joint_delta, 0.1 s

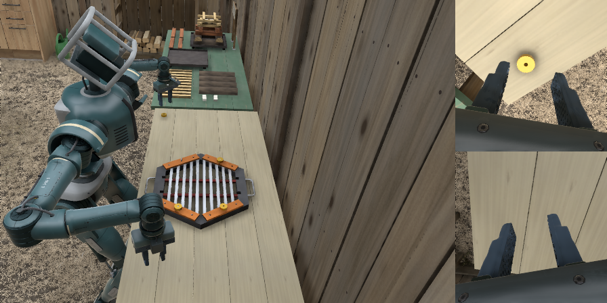R joints 73 90 -69 112 -88 94 81, 353 -441 141, -1 0 -100, 85 53 -1, 37. L joints 100 138 -96 122 84 -94 -54, 122 552 100, 1 -1 -100, -63 -78 0, 48. Torso joints 373. Base. Camera 584 -1095 1037, -6 81 -59, 99 12 7

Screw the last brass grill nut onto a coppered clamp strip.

R500499500500500500501500 L492516504479498509517500 B500500500
